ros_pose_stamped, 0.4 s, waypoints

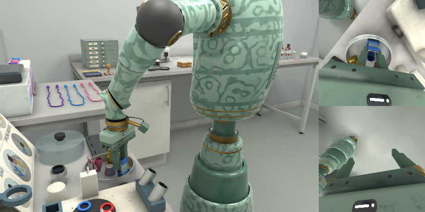R 185 -570 290, 0 0 -100, 0 -100 0, 110. L 239 460 64, -2 1 -100, 12 99 1, 25. Base. Camera -139 1014 483, 38 -86 -33, -91 -41 1
right_pose: {position: {x: 0.1848, y: -0.5702, z: 0.2903}, orientation: {x: -1.000, y: 0.000, z: 0.000, w: 0.000}}
right_gripper: {position: 0.1100}
left_pose: {position: {x: 0.2385, y: 0.4598, z: 0.0637}, orientation: {x: -0.059, y: -0.998, z: -0.003, w: 0.011}}
left_gripper: {position: 0.0245}
base: {forward: 0.0000, left: 0.0000, turn_left: 0.000}

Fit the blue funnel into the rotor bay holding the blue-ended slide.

right_pose: {position: {x: 0.1849, y: -0.5703, z: 0.2902}, orientation: {x: -1.000, y: 0.000, z: 0.000, w: 0.000}}
left_pose: {position: {x: 0.2388, y: 0.4597, z: 0.0637}, orientation: {x: -0.059, y: -0.998, z: 0.000, w: 0.008}}
left_gripper: {position: 0.0375}
